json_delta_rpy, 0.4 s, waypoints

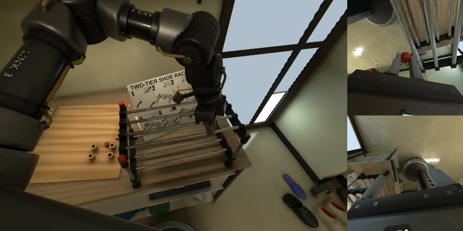R 383 -419 394, 0 0 -100, -84 -54 0, 110. L 441 -39 298, -7 -27 -96, 98 -21 -1, 21. Head 13 49. Camera 126 17 707, 64 14 -76, 22 -98 0

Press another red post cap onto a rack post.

{"right": {"position": {"x": 0.0, "y": -0.3, "z": -0.1}, "rotation": {"roll": 0.1, "pitch": 0.0, "yaw": 0.2}}, "left": {"position": {"x": 26.9, "y": -98.9, "z": -4.8}, "rotation": {"roll": 0.0, "pitch": -0.4, "yaw": 5.7}, "grip": 0.00}}
